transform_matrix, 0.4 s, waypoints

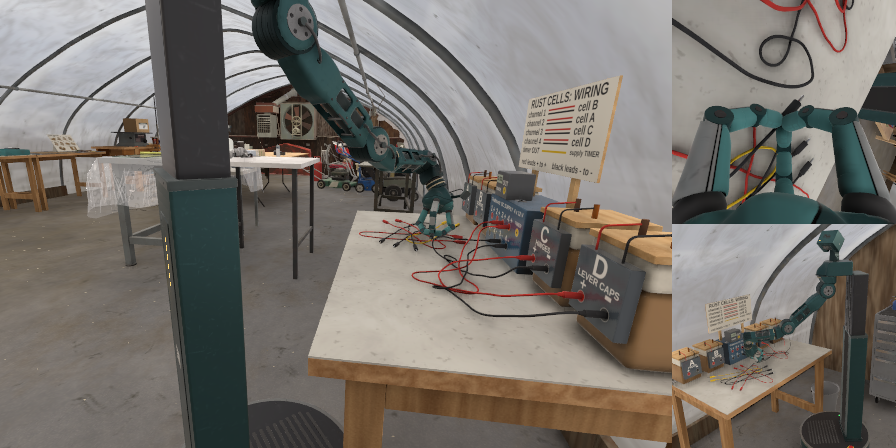R 529 -38 50, -51 -34 -79, -81 50 31, 2, tips 0 -11 137, 5 3 134, -9 5 137. Base. Camera -232 -694 327, 52 82 -25, 84 -53 2
matrix: -0.290 -0.809 -0.511 0.529 -0.794 0.502 -0.343 -0.038 0.534 0.307 -0.788 0.050; gripper: 0.002; thumb: 0.000 -0.011 0.137; index: 0.005 0.003 0.134; middle: -0.009 0.005 0.137
base: 0.000 0.000 0.000

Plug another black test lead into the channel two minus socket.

matrix: -0.363 -0.758 -0.542 0.472 -0.765 0.574 -0.290 -0.090 0.531 0.309 -0.789 0.081; gripper: 0.000; thumb: 0.000 -0.003 0.132; index: 0.000 0.000 0.130; middle: 0.002 -0.001 0.129
